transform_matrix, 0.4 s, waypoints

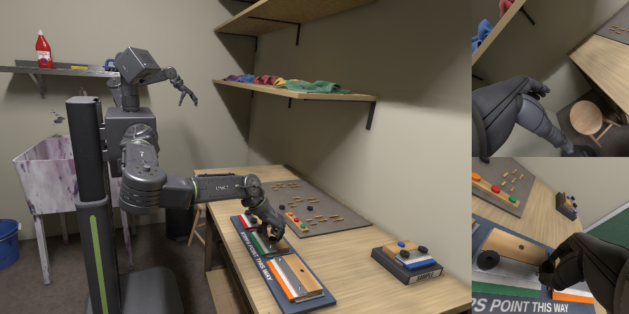R 427 -502 74, 0 0 -100, 89 -45 0, 10, tips 13 24 104, 12 56 105, 5 38 52, -8 35 47, -18 35 43. L 378 448 373, 0 0 -100, -100 0 0, 81, tips 13 10 103, 18 -89 104, 3 -90 105, -11 -90 102, -24 -88 86. Base. Camera 27 -1065 559, 39 87 -31, 92 -40 6
right matrix: 0.451 0.893 -0.005 0.427 0.893 -0.451 -0.004 -0.502 -0.005 -0.003 -1.000 0.074; gripper: 0.010; thumb: 0.013 0.024 0.104; index: 0.012 0.056 0.105; middle: 0.005 0.038 0.052; ring: -0.008 0.035 0.047; little: -0.018 0.035 0.043
left matrix: 0.000 -1.000 -0.002 0.378 -1.000 0.000 -0.001 0.448 0.001 0.002 -1.000 0.373; gripper: 0.081; thumb: 0.013 0.010 0.103; index: 0.018 -0.089 0.104; middle: 0.003 -0.090 0.105; ring: -0.011 -0.090 0.102; little: -0.024 -0.088 0.086
base: 0.000 0.000 0.000

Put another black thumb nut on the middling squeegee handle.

right matrix: 0.450 0.893 -0.005 0.426 0.893 -0.450 -0.004 -0.500 -0.006 -0.003 -1.000 0.070; gripper: 0.000; thumb: 0.014 0.036 0.100; index: 0.014 0.044 0.102; middle: 0.005 0.038 0.053; ring: -0.008 0.035 0.048; little: -0.018 0.034 0.044
left matrix: 0.000 -1.000 0.000 0.378 -1.000 0.000 -0.001 0.448 0.001 0.000 -1.000 0.372
